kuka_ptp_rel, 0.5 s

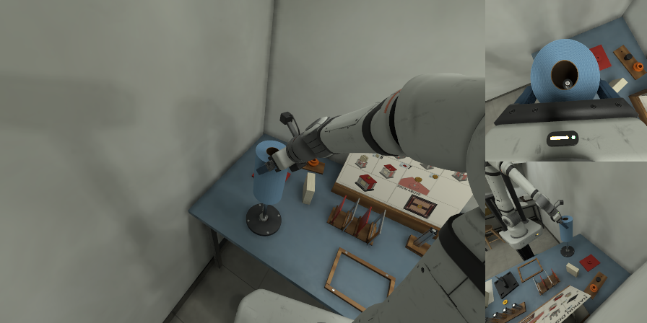R joints -19 3 130 51 26 102, 472 220 357, 34 47 -82, 82 -58 1, 100. Torso joints 595. Base. Camera 1 174 829, 67 21 -71, 30 -95 0

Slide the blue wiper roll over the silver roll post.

PTP_REL {A1 -0.01, A2 14.66, A3 5.41, A4 50.28, A5 -4.23, A6 -54.28}
GRIP(97.0)
